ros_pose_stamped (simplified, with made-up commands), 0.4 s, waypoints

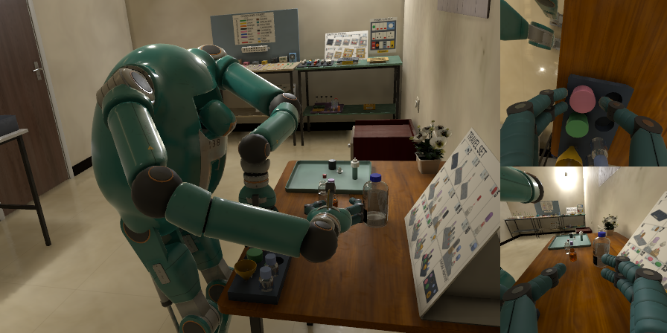R 498 -181 150, 1 99 -16, 100 -1 0, 51, tips 0 -34 145, 12 34 147, -12 33 146. L 307 -186 48, -1 -3 -100, 98 20 -2, 45, tips 0 31 145, 12 -31 146, -12 -31 147. Base. Camera 627 -1092 587, -32 88 -34, 95 31 -8
right_pose: {position: {x: 0.4982, y: -0.1814, z: 0.1504}, orientation: {x: -0.543, y: -0.533, z: -0.462, w: 0.457}}
right_gripper: {position: 0.0510}
right_thumb: {thumb_x: 0.0000, thumb_y: -0.0344, thumb_z: 0.1450}
right_index: {index_x: 0.0115, index_y: 0.0341, index_z: 0.1467}
right_middle: {middle_x: -0.0115, middle_y: 0.0333, middle_z: 0.1461}
left_pose: {position: {x: 0.3070, y: -0.1862, z: 0.0480}, orientation: {x: 0.632, y: 0.775, z: -0.016, w: 0.005}}
left_gripper: {position: 0.0454}
left_thumb: {thumb_x: 0.0000, thumb_y: 0.0315, thumb_z: 0.1447}
left_index: {index_x: 0.0115, index_y: -0.0310, index_z: 0.1461}
left_middle: {middle_x: -0.0115, middle_y: -0.0310, middle_z: 0.1465}
base: {forward: 0.0000, left: 0.0000, turn_left: 0.000}

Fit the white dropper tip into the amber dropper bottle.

right_pose: {position: {x: 0.4983, y: -0.1815, z: 0.1504}, orientation: {x: -0.543, y: -0.533, z: -0.462, w: 0.457}}
right_gripper: {position: 0.0515}
right_thumb: {thumb_x: 0.0000, thumb_y: -0.0347, thumb_z: 0.1449}
right_index: {index_x: 0.0115, index_y: 0.0336, index_z: 0.1461}
right_middle: {middle_x: -0.0115, middle_y: 0.0342, middle_z: 0.1460}
left_pose: {position: {x: 0.3147, y: -0.1504, z: 0.0833}, orientation: {x: 0.558, y: 0.830, z: -0.017, w: 0.006}}
left_gripper: {position: 0.0476}
left_thumb: {thumb_x: 0.0000, thumb_y: 0.0330, thumb_z: 0.1457}
left_index: {index_x: 0.0115, index_y: -0.0321, index_z: 0.1460}
left_middle: {middle_x: -0.0115, middle_y: -0.0319, middle_z: 0.1464}
base: {forward: 0.0001, left: 0.0000, turn_left: 0.000}
